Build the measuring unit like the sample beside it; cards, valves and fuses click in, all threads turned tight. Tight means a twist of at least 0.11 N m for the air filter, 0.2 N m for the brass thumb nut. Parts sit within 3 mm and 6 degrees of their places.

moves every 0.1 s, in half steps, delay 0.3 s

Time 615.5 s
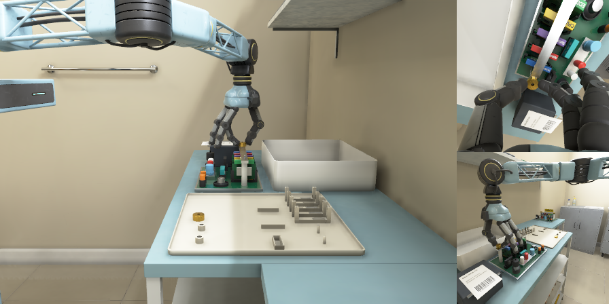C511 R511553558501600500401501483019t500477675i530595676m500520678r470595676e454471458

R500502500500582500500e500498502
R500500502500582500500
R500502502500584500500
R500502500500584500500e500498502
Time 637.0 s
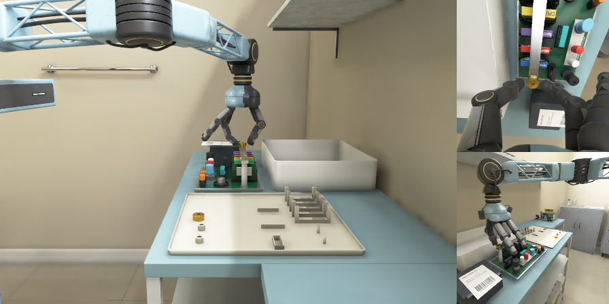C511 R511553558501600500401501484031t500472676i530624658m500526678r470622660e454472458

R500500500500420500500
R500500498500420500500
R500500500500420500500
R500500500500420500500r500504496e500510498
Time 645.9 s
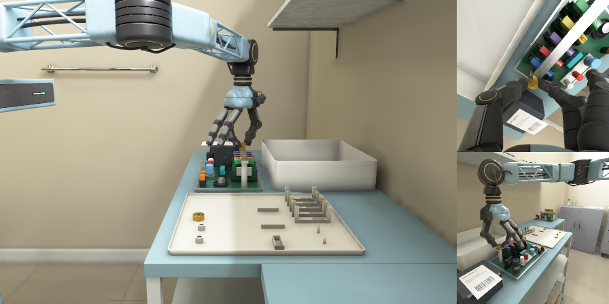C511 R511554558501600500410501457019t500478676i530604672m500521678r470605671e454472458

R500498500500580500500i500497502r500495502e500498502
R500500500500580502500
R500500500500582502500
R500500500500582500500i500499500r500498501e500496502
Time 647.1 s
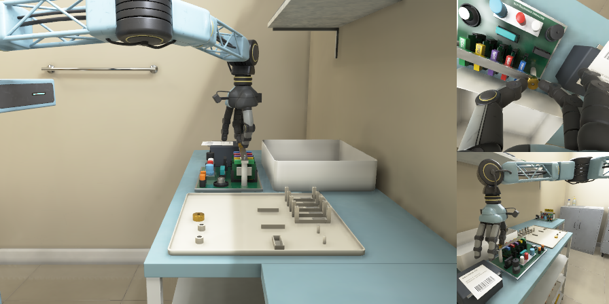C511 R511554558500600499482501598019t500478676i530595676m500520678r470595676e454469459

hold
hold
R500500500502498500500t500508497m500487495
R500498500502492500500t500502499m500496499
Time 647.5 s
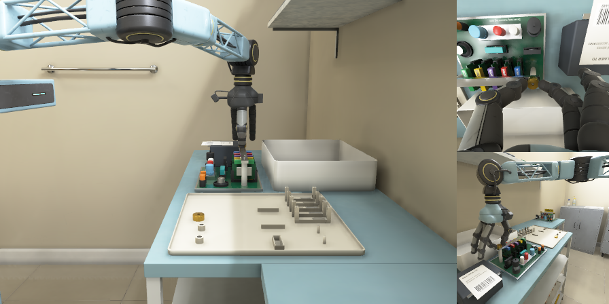C511 R511554558500600499511501599019t500478676i530595676m500520678r470595676e454469460

R500496500500472500500t500499500m500501500
R500496500500450500500
R500496500500432500500t500499500e500504498
R500498500500422500500m500501500
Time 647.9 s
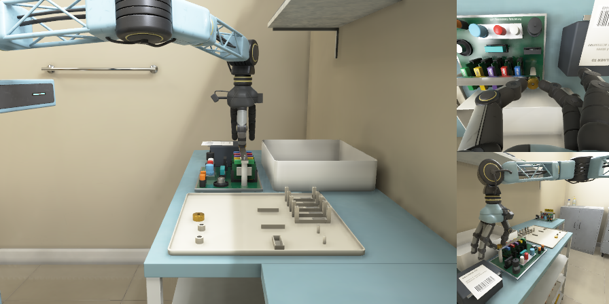C511 R511553558501600500506500600021t500477676i530595676m500521678r470595676e454469459

R500500500500420500500t500497500m500503500
R500500500500420500500t500496500i500511494m500504500r500511494e500508498
R500500500500420500500t500496500i500517491r500517491
R500500500500420500500i500517490r500517490
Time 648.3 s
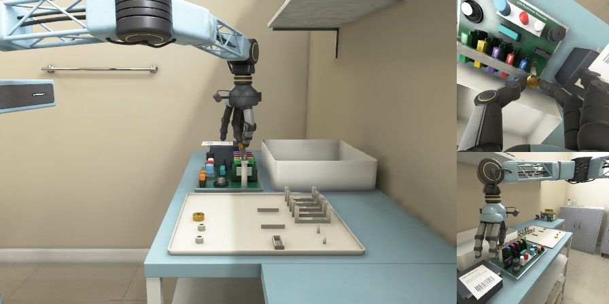C511 R511553558501600500449500586025t500475676i530595676m500523678r470595676e454470459

R500500500500420500500i500515490r500516489e499504496
R498500500500418500500i500513490r500513490
R500500500500418498500i500510492r500510492e499506496
R500500500500420498500i500506495
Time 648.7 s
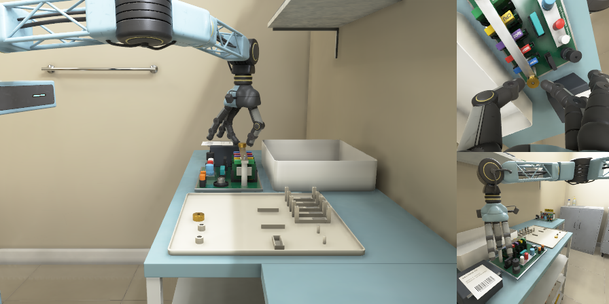C511 R511553558500600500409500542031t500472676i530614665m500526678r470614665e454471459

R500500500500420500500
R500498500500420500500i500502499e500504498
R500498500500420500500r500501499
R500500498500420500500
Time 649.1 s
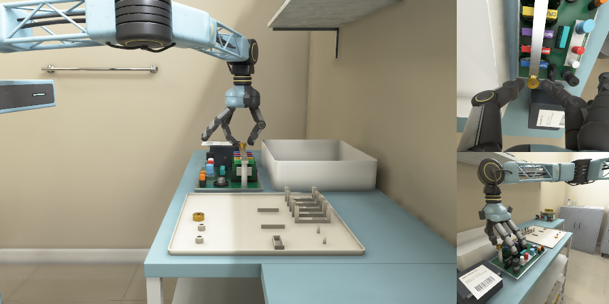C511 R511553558501600500401501490031t500471676i530623658m500526678r470624658e454472458

R500500498500418500500e499508496
R500500500500418500500
R500500500500420500500
R500500500500420498500
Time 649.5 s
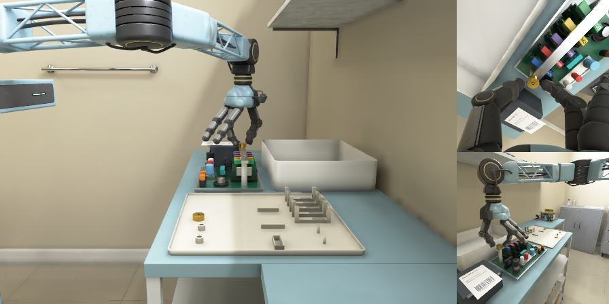C511 R511553558500600500424501435032t500471676i530625657m500526678r470624657e454472458

R500500500500424498500e500506498
R500500498500430500500
R500500500500450500500
R500498500
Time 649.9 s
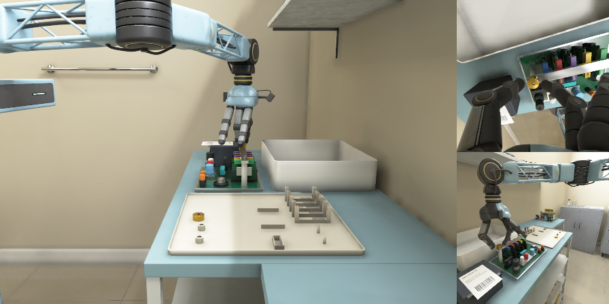C511 R511553558501600500475500403032t500471676i530625657m500526678r470625657e454473458

R498500500500496500500
hold
Rt500501500m500499500
R500500500500504500500t500504500m500495500
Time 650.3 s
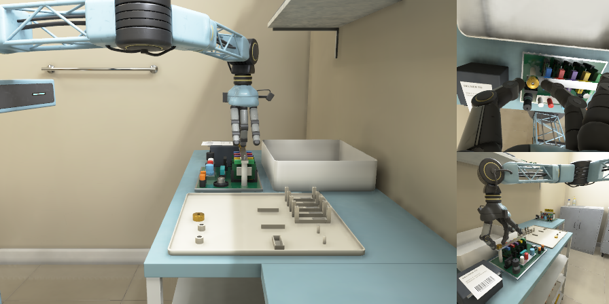C511 R511553558501600500505500400032t500471676i530625657m500526678r470625657e454474458

R500502500500506500500t500506500m500494500
Rm500494500
R500502500500502500500t500505500m500498500
R500500500t500501499m500497499
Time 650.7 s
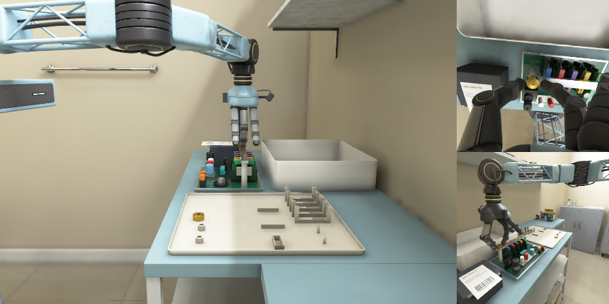C511 R511553558500600500503500400027t500473676i530625657m500524678r470625657e454474458

Rt500505498i500498501m500491497r500497503
R500500500500516500500t500509496i500494505m500484494r500493506
R500500500500540500500t500512496i500493506m500481493r500493506
R500500500500562500500t500511496i500492506r500492506e500506498
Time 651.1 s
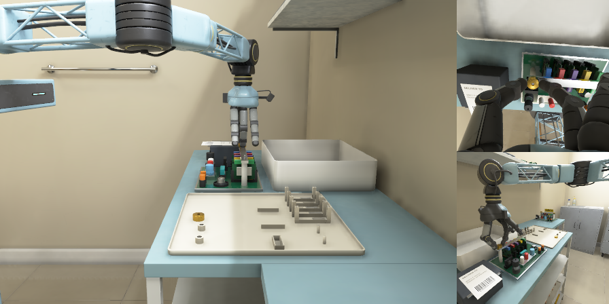C511 R511553558500600500501500400022t500476676i530624657m500522679r470625657e454474458

R500500500500574500500i500492506r500492506
R500500500500580500500i500492506r500492506
R498500500500580500500i500492505r500492505
R500500500500580500500i500492505r500492505
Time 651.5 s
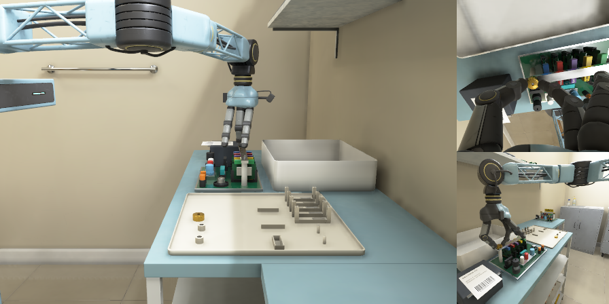C511 R511553558500600500461500408019t500478675i530614665m500520678r470615665e454474458

R500500500500582500500i500492505r500492505e500498502
R500500500500582500500i500492505r500492505
R500500500500580500500
R500500500500580500500e500498502
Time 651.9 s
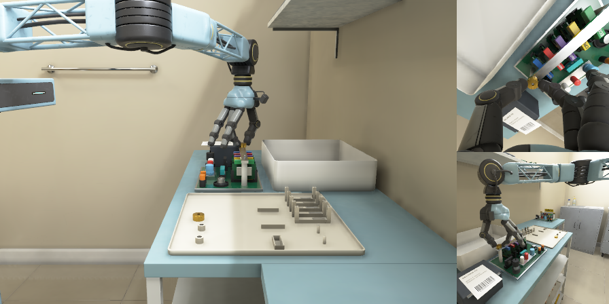C511 R511553558501600500420501440019t500478675i530606671m500520678r470606671e454473458

R500500500500582500500
R500500500500582500500
R500500502500580500500e500502502
R500500502500580500500
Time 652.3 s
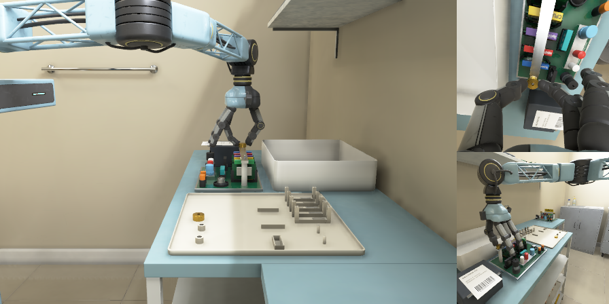C511 R511553558501600500400501497019t500478675i530599675m500520678r470599675e454472458

R500500500500582500500
R500500500500582500500
R500500500500580500500
R500500500500580500500e500500502
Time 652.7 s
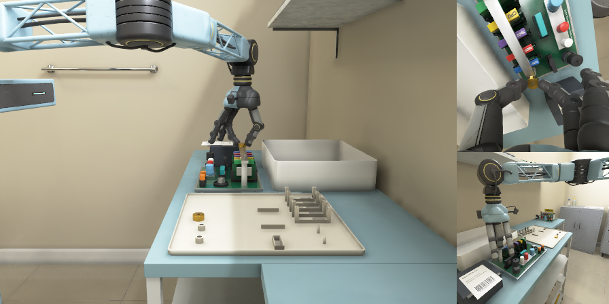C511 R511553558501600499416501555019t500478675i530599675m500520678r470599675e454472459

R500500500500582500500
R500500500502580502500
R500500500502572500500
R500500500500558500500e500502500
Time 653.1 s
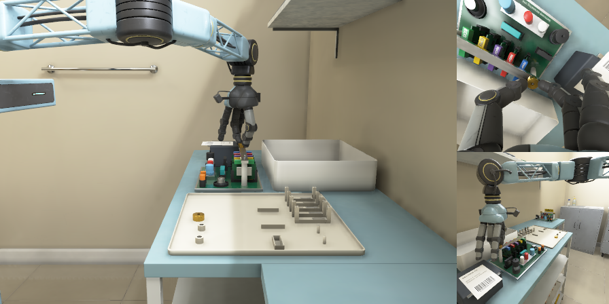C511 R511553558501600499470501595019t500478675i530599675m500520678r470599675e454470459

R500500500500532500500
R500500500500510500500
R500500500
hold
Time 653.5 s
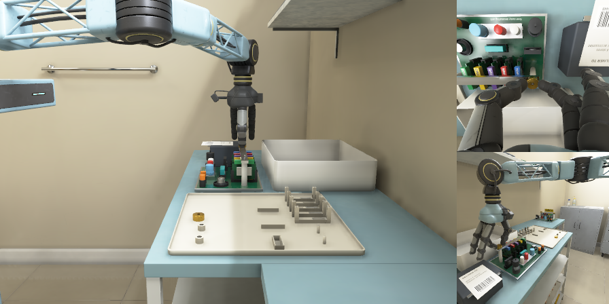C511 R511553558500600499511501599019t500478675i530599675m500520678r470599675e454469459

Rt500507498m500488496
R500500500500498500500t500502499m500497499
R500500500500490500500t500499500m500501500
R500498500500468500500
R500498500500446500500t500499500
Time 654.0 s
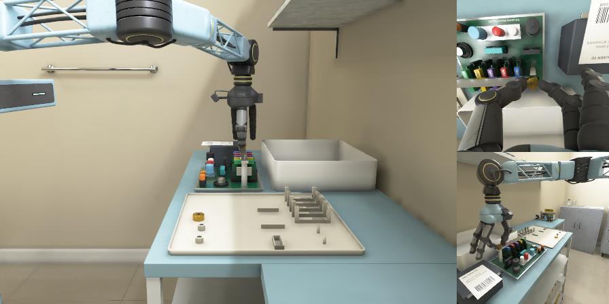C511 R511553558501600499512501599019t500477675i530599675m500520678r470599675e454470459

R500498500500430500500m500501500
R500498500500422500500t500496500m500503500e499506496
R500498498500420500500t500495500m500504500
R500500498500420500500t500497500i500509494r500510494
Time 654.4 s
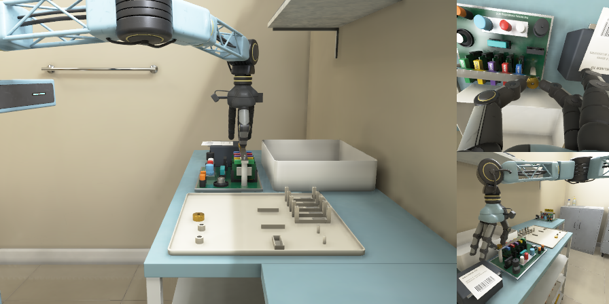C511 R511553558501600499490501599023t500476676i530599675m500522678r470599675e454469459

R500500500500418500500i500515491r500517489e499510496
R500500500500418500500i500519487r500518488
R500500500500420500500i500514490r500513490
R500498500500420500500i500510492r500509492
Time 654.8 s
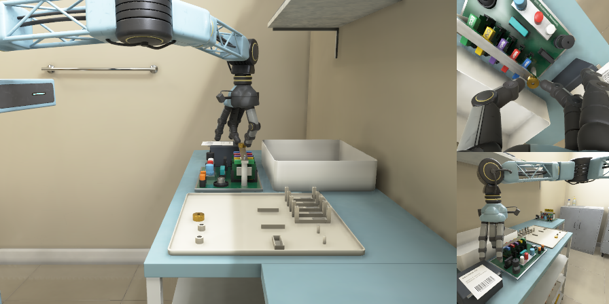C511 R511553558501600500430501571030t500472676i530604672m500526678r470604672e454471459

R500498500500420500500t500499500i500506495r500506494e500506498
R500500500500420500500i500503497r500505496
R500500500500420500500i500502498
R498500500500420500500i500502498
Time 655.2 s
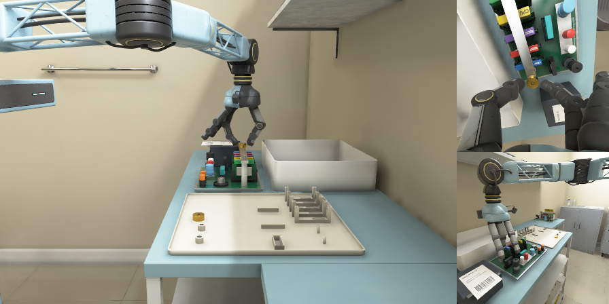C511 R511553558501600500402501518031t500472676i530622660m500526678r470621660e454472458

R500500500500418500500e500508498
R500500498500418500500
R500500498500420500500
R500500500500420498500i500503497
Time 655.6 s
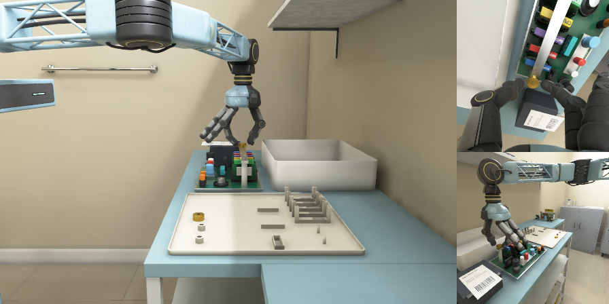C511 R511553558500600500409500459032t500471676i530622659m500526678r470625657e454473458

R500500500500420500500e500506500
R500500500500420500500
R500500500500424500500i500504496
R500498500500432500500e500504500
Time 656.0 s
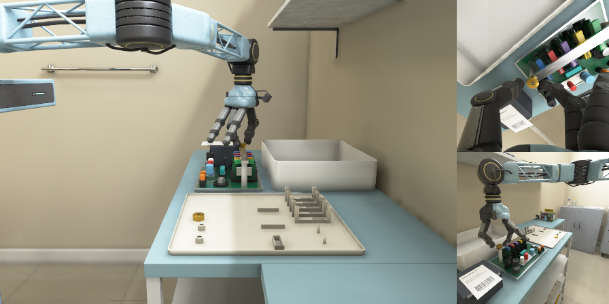C511 R511553558501600500442500418032t500471676i530622659m500526678r470625657e454473458

R498500500500456500500
hold
hold
R500500500502504500500t500501500i500503498m500498500
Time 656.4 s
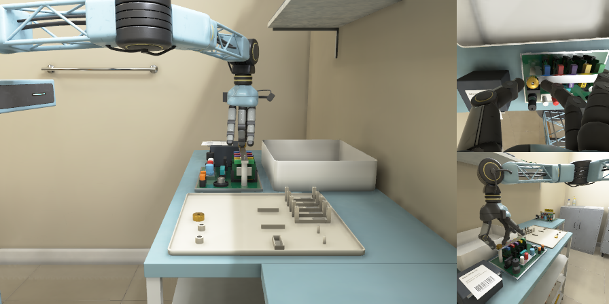C511 R511553558500600500500500400032t500471676i530622659m500526678r470625657e454474458

R502502500502506500500t500504500m500495500
Rt500505500m500494500
Rt500505500m500494500
Rt500505500m500499499
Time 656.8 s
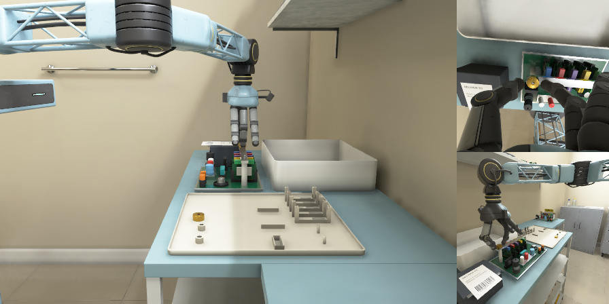C511 R511553558500600500502500400031t500471676i530623659m500526678r470625657e454474458

R500500500500504500500t500505500
R498500500500526500500t500502499m500494498
R500500498500550500500t500505498i500495504m500486496r500497503
R500500498500568500500t500509496i500493506m500480493r500493506e500500498
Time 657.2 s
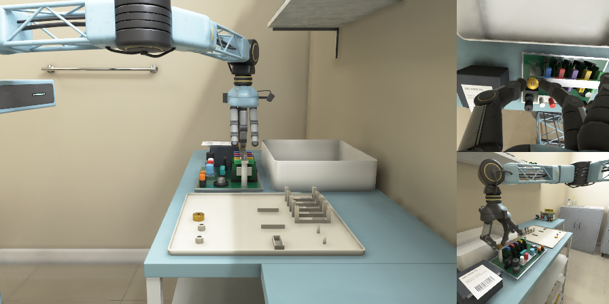C511 R511553558500600501500501400023t500476676i530624657m500522679r470625657e454475458

R500500500500576500500t500510496i500492506m500481493r500491507
R500500502500580500500i500492506r500492506
R500500502500582500500i500492506r500492506e501496504
R500500500500582500500i500492505r500492505
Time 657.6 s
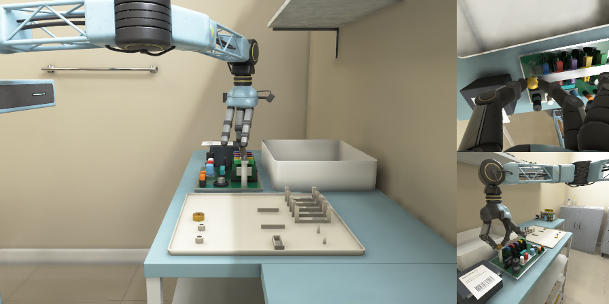C511 R511553558501600501461501408018t500478675i530619661m500519678r470620661e454474457

R500502500500580500500i500492505r500492505e500502500
R500502500500580502500i500492505r500492505
R500502500500582502500i500492505r500492505
R500502502500582500500i500492504r500492505
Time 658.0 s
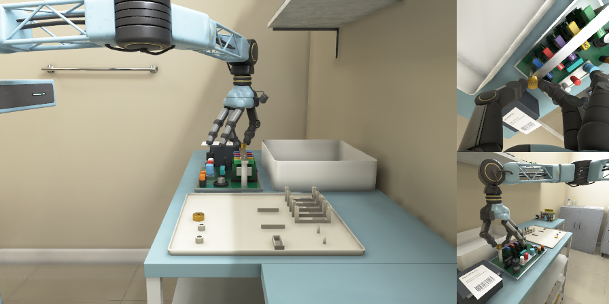C511 R511553558501600500420501441018t500478675i530611667m500519678r470611668e454473458

R500500502500580500500i500492504e501496504
R500500500500580500500
R500502500500582500500e500500502
R500500500500582500500
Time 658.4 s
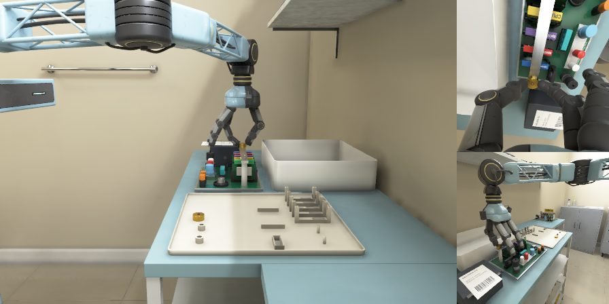C511 R511553558501600500400501505018t500478675i530600674m500519678r470600674e454472458

R502500500500580502500
R502502500500580502500e500502502
R502502500500580500500
R502502500500582500500
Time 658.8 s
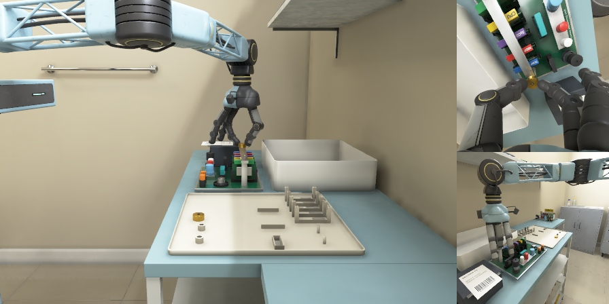C511 R511553558501600500417501555018t500478675i530596676m500519678r470598675e454471458

R500500500500582500500
R500500500500576500500e500502500
R500502500500570500500i500499500m500484494r500501499
R502502498500550500500t500505499i500502499m500490497r500502498
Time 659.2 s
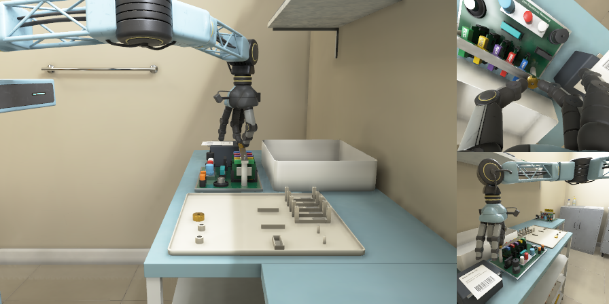C511 R511553558501600499470501596018t500478675i530596676m500519678r470598675e454470459

R500500498500522500500t500503499i500507497m500493498r500505497
Ri500511495r500508496
Ri500511494r500508495
R500502500t500503499r500506496
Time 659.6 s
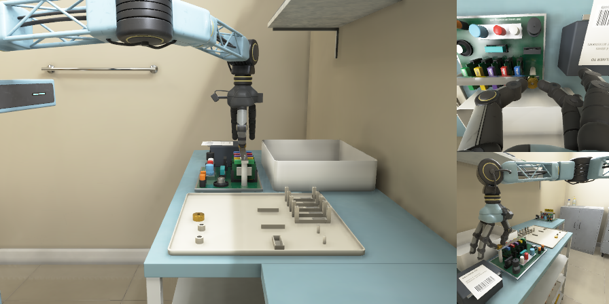C511 R511553558501600499512501599018t500478675i530595676m500519678r470599675e454470459

R500502500500498500500t500501500i500500499m500496499r500501499
R500502500500496500500t500501500i500494503m500500501r500496503
Rt500499500m500501500
hold
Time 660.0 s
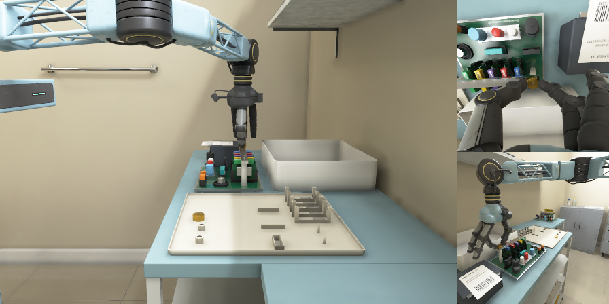C511 R511553558500600499514501599019t500478675i530608670m500520678r470607670e454470459

R500500500500484500500t500499500m500501499
R500498500502462500500t500498500m500501500
R500498500502442500500t500495500m500505500
R500498498502426500500t500494500m500504500
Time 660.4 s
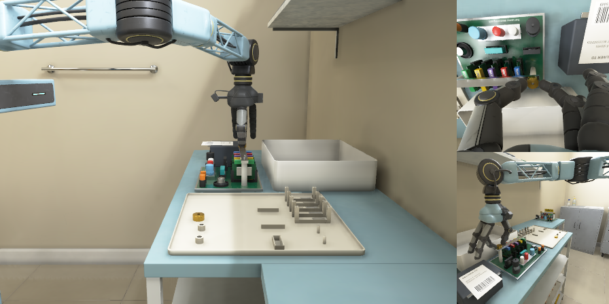C511 R511553558500600499512501599022t500477675i530602672m500522679r470604672e454470459

R500498500502420502500t500497500i500505498m500504500r500505497e499510494
R500500500500420502500i500514492r500512492
R500500500500420500500i500516489m500500499r500516489
R500498500502422500500i500512491e502510502
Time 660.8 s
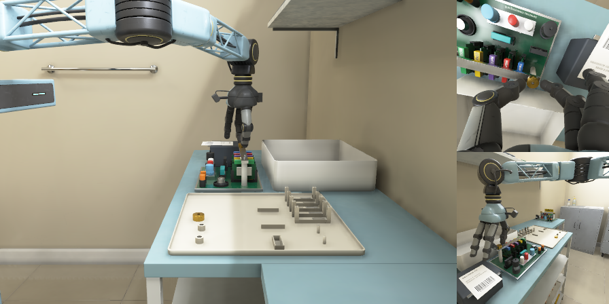C511 R511553558501600500472500596029t500473675i530602672m500525679r470603673e454470458

R500498500500422502500i500509492r500509492
R500506500500420500500i500506495r500506495
R500510500500418500500e501510504
R500506498500416500500i500502498r500502498e500512502
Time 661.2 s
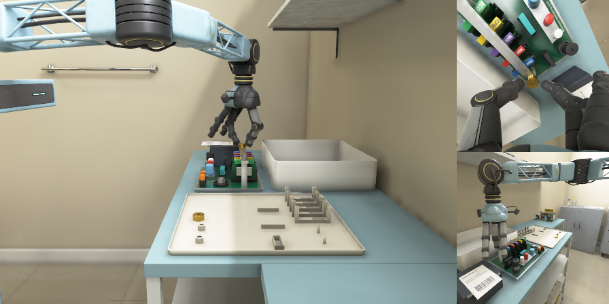C511 R511553558499600501423499564031t500472675i530618663m500526678r470618663e454472458

R500502500500416500500i500501499
R500500502500418500500r500501499
R500502500500418500500r500504496e501502504
R500502500500424500500
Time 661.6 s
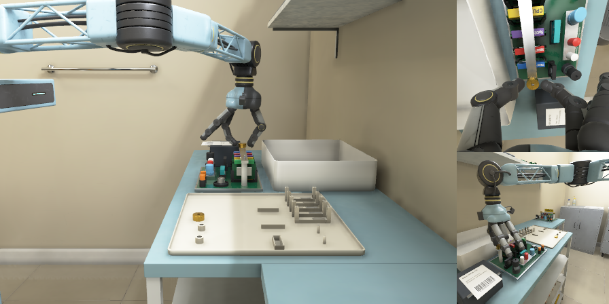C511 R511554558498600500400498499031t500472675i530624658m500526678r470623659e454474459

R498502500500436498500
R498500500500460498500r500503497
R500500498500484500500
Rr500503497
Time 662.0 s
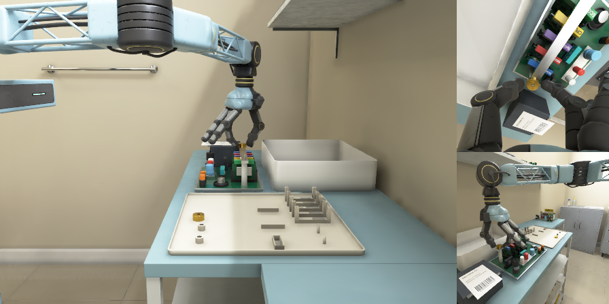C511 R511555558498600499417498444031t500472675i530625657m500526678r470622659e454474460

hold
hold
Rr500503497
hold
